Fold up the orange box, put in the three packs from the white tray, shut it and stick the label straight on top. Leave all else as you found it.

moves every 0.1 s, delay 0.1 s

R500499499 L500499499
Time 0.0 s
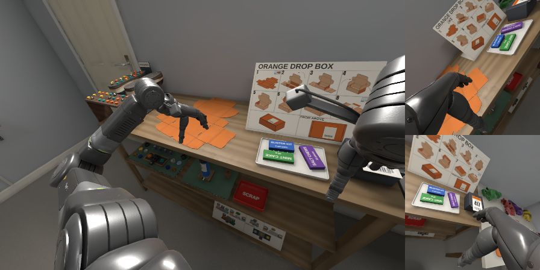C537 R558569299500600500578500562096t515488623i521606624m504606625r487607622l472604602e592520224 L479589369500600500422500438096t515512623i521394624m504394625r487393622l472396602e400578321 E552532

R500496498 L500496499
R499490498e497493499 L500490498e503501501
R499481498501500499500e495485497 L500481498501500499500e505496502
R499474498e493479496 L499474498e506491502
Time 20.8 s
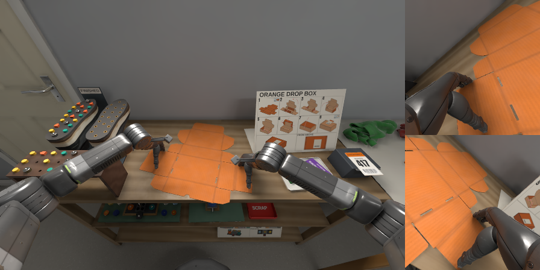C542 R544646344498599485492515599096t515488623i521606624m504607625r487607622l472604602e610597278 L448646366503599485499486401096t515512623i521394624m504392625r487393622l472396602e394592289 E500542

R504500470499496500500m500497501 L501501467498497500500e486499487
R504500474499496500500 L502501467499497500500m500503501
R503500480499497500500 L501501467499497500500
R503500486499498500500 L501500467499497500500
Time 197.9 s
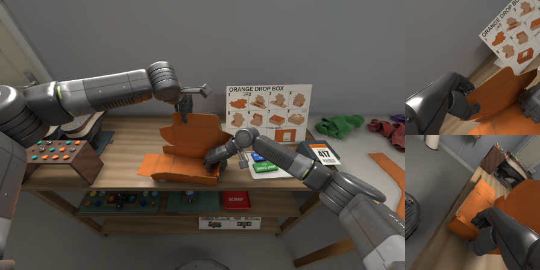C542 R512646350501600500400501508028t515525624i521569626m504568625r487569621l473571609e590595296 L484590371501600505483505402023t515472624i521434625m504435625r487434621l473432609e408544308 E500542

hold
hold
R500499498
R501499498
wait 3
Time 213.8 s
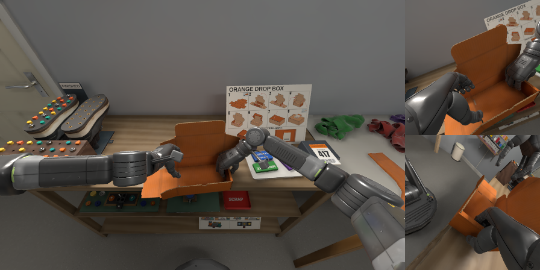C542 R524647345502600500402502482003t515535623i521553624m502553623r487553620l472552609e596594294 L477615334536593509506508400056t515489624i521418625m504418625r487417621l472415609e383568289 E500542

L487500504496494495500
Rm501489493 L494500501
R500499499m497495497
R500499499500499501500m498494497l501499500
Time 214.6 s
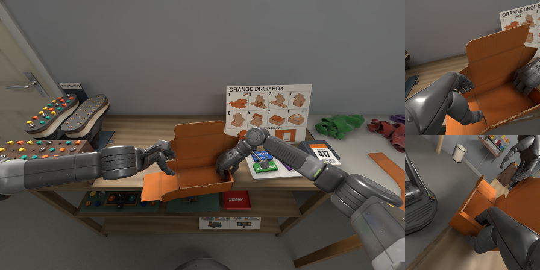C542 R524647345501600500402501480003t516535623i522553624m504553624r487553621l473552609e596594294 L471615336542590507515500401056t515489624i521418625m504418625r487417621l472415609e379568284 E500542

L501499499
hold
L501499499
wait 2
R501499499
R502499501 B498502500
R504499503 B497503500
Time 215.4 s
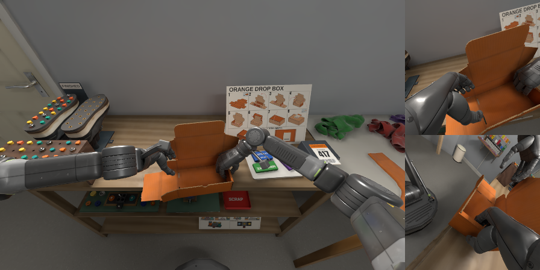C542 R524647345501600500402501480003t516535623i521553624m504553623r487553621l473552609e596594294 L472615336542590507515500401056t515489624i521418625m504418625r487417621l472415609e379568284 E500542

R506499504 B495505500
R507499505 B493507500
R510499508 B491509500
R510499509 B491510500
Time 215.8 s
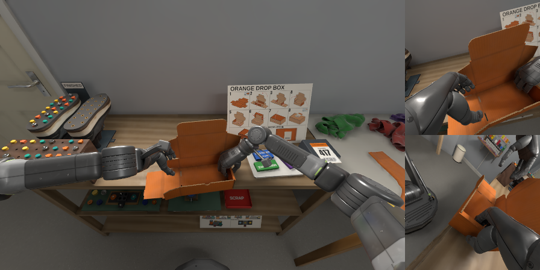C542 R527647347501600500402501480003t516535623i521553624m504553623r487553621l473552609e596593294 L472615336542591507515500401056t515489624i521418625m504418625r487417621l472415609e379568284 E500542

R511499510 B490510500
R512499511 B489511500
R512499511r501497499l499499499 B488511501
R513499511 B488512501
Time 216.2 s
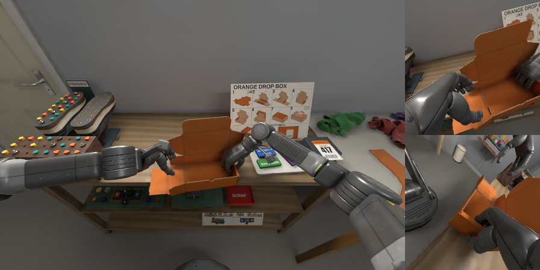C542 R531647351501600500402501480003t516535623i521553624m504553623r487553621l473552609e596593296 L472616336542590507515500401056t515489624i521418625m504418625r487417621l472415609e380568285 E500542

R512499510 B489511500
R511499510 B490511500
R510500510 B490510500
R510499509 B491509500
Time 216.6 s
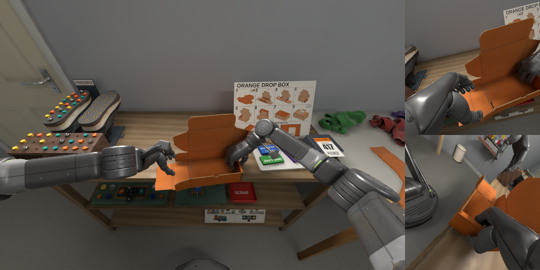C542 R536647356501600500402501480003t516535623i521553624m504553623r488553621l472552608e595592297 L472615336542590507515500401056t515489624i521418625m504418625r487417621l472415609e380568285 E500542

R509499506 B493507500
R508499505l501499500 B494506500
R505500504 B495505500
R503499502
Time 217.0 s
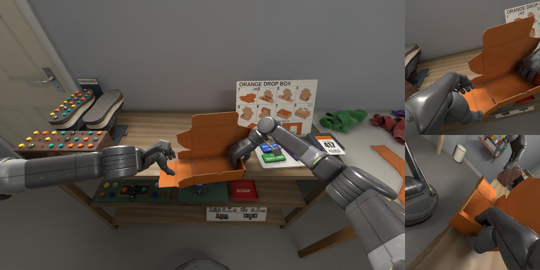C542 R539647359501600500402501480003t516535623i521553624m504553623r488553621l472552609e594591298 L472616336542590507515500401056t515489624i521418625m504418625r487417621l472415609e380568285 E500542

R501499500
hold
hold
hold
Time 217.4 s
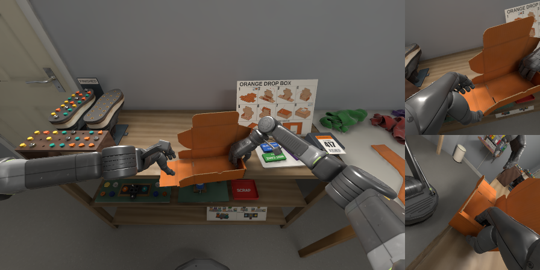C542 R539647359501600500402501480003t516535623i521553624m504553623r488553621l472551609e593591298 L472616336542590507515500401056t515489624i521418625m504418625r487417621l472415609e379568284 E500542

hold
hold
R500499499 L501499499
L503498500501501500500
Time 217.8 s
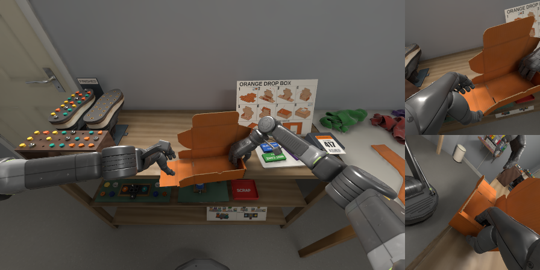C542 R539647359501600500402501480003t516535623i521553624m504553623r488553621l472551609e593590298 L472615336542590507515500401056t515489624i521418625m504418625r487417621l472415609e379568284 E500542

L506497501501502500500e503508502
L509496503502504500500e506515502
L512496504502505501500e508520503
L513494505503506501500e510523503
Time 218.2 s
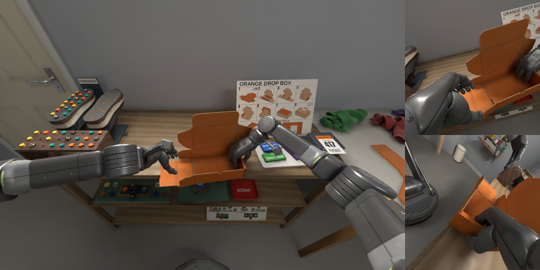C542 R539647359501600500402501480003t516535623i521553624m504553623r488553621l472551609e593591298 L474615337542590507511502401056t515489624i521418625m504418625r487417621l472415609e380570285 E500542

L514494506504505500500e511527502
L513494507504505499500e512533499
L510494508504504499500e514537496
L506495509503504499500e515540492
